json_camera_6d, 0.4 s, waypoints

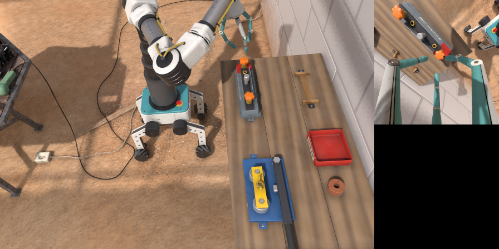R 219 -313 1266, 35 62 71, -22 -68 70, 55, tips 0 -33 199, 30 17 199, -29 17 199. Base. Camera 1865, -11 -59 -80
{"arm": {"position": [0.219, -0.313, 1.266], "rotation": [-0.912, 0.397, 0.100, -0.219, -0.680, 0.700], "gripper": 0.055, "thumb": [0.000, -0.033, 0.199], "index": [0.030, 0.017, 0.199], "middle": [-0.029, 0.017, 0.199]}, "base": [0.000, 0.000, 0.000]}

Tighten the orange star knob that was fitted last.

{"arm": {"position": [0.211, -0.328, 1.247], "rotation": [-0.882, 0.446, 0.155, -0.201, -0.652, 0.731], "gripper": 0.055, "thumb": [0.000, -0.034, 0.199], "index": [0.030, 0.017, 0.199], "middle": [-0.030, 0.017, 0.199]}, "base": [0.000, 0.000, 0.000]}
